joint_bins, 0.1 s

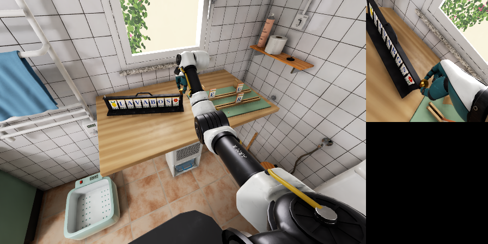R joints 64 15 53 19 -80 -17, 699 -351 127, 0 0 -100, 99 16 0, 11, tips 14 27 125, 16 63 125, 7 45 69, -10 41 62, -22 41 56. Torso joints 328. Base. Camera 91 -42 570, 62 -33 -72, -45 -89 2

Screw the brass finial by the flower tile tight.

128 128 128 128 128 128 44 128 126 128 128 130 128 128 128 128 128 128 128 128 128 128 128 128 128 128
